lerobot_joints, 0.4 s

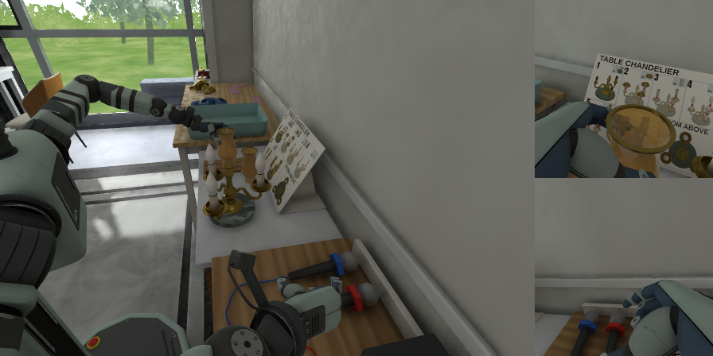R joints 135 106 73 111 56 -9 -29, 458 -418 287, 41 72 -57, 87 -49 1, 47, tips 12 -1 104, 12 79 105, 5 37 62, -9 34 55. L joints 127 66 35 100 3 -5 -12, 597 272 220, 27 -79 -55, -95 -31 -1, 53, tips 12 -5 105, 20 -70 106, 5 -73 105, -8 -34 49. Torso joints 667. Base. Camera 273 -600 648, 42 72 -55, 87 -50 1
{"right_j1.pos": 135.1, "right_j2.pos": 106.3, "right_j3.pos": 73.2, "right_j4.pos": 111.2, "right_j5.pos": 56.5, "right_j6.pos": -9.0, "right_j7.pos": -29.0, "right_grip.pos": 58, "right_thumb_x.pos": 12.4, "right_thumb_y.pos": -1.4, "right_thumb_z.pos": 104.3, "right_index_x.pos": 12.4, "right_index_y.pos": 79.4, "right_index_z.pos": 105.3, "right_middle_x.pos": 5.0, "right_middle_y.pos": 36.5, "right_middle_z.pos": 62.4, "right_ring_x.pos": -8.6, "right_ring_y.pos": 33.6, "right_ring_z.pos": 55.2, "left_j1.pos": 127.5, "left_j2.pos": 65.7, "left_j3.pos": 34.9, "left_j4.pos": 99.6, "left_j5.pos": 2.8, "left_j6.pos": -5.3, "left_j7.pos": -12.1, "left_grip.pos": 66, "left_thumb_x.pos": 12.2, "left_thumb_y.pos": -5.4, "left_thumb_z.pos": 105.0, "left_index_x.pos": 20.0, "left_index_y.pos": -70.0, "left_index_z.pos": 105.8, "left_middle_x.pos": 5.3, "left_middle_y.pos": -72.6, "left_middle_z.pos": 105.5, "left_ring_x.pos": -8.1, "left_ring_y.pos": -34.0, "left_ring_z.pos": 48.9, "t1.pos": 666.7, "forward.pos": 0.0, "left.pos": 0.0, "turn_left.pos": 0.0}

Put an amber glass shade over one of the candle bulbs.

{"right_j1.pos": 135.1, "right_j2.pos": 106.3, "right_j3.pos": 73.3, "right_j4.pos": 111.3, "right_j5.pos": 56.6, "right_j6.pos": -9.0, "right_j7.pos": -29.0, "right_grip.pos": 58, "right_thumb_x.pos": 12.4, "right_thumb_y.pos": -2.0, "right_thumb_z.pos": 104.4, "right_index_x.pos": 12.5, "right_index_y.pos": 79.5, "right_index_z.pos": 105.3, "right_middle_x.pos": 5.0, "right_middle_y.pos": 36.7, "right_middle_z.pos": 62.2, "right_ring_x.pos": -8.6, "right_ring_y.pos": 33.6, "right_ring_z.pos": 55.2, "left_j1.pos": 136.4, "left_j2.pos": 60.2, "left_j3.pos": 40.6, "left_j4.pos": 103.8, "left_j5.pos": 10.9, "left_j6.pos": -13.1, "left_j7.pos": -7.1, "left_grip.pos": 48, "left_thumb_x.pos": 13.2, "left_thumb_y.pos": -16.3, "left_thumb_z.pos": 105.0, "left_index_x.pos": 19.9, "left_index_y.pos": -67.3, "left_index_z.pos": 105.8, "left_middle_x.pos": 5.2, "left_middle_y.pos": -65.3, "left_middle_z.pos": 105.1, "left_ring_x.pos": -8.2, "left_ring_y.pos": -35.0, "left_ring_z.pos": 47.2, "t1.pos": 666.7, "forward.pos": 0.2, "left.pos": 0.1, "turn_left.pos": 0.0}
